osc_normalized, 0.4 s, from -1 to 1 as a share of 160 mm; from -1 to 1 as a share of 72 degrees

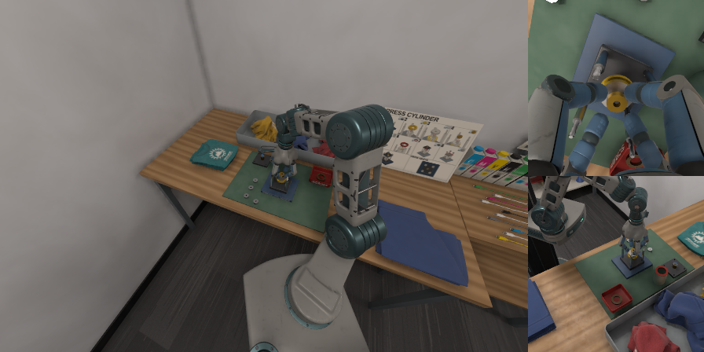R 533 -31 122, 0 0 -100, 60 -80 0, 33, tips 0 -26 158, 26 0 158, 0 26 157, -26 0 157. Base. Camera 16 149 733, 64 -12 -76, -18 -98 0

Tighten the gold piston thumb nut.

[-0.003, 0.001, 0.060, 0.000, 0.000, 0.000, 0.59, 0.000, 0.000, 0.000, 0.000, 0.000, 0.000, 0.000, 0.000, 0.000, 0.000, 0.000, 0.000, 0.000, 0.000, 0.000]
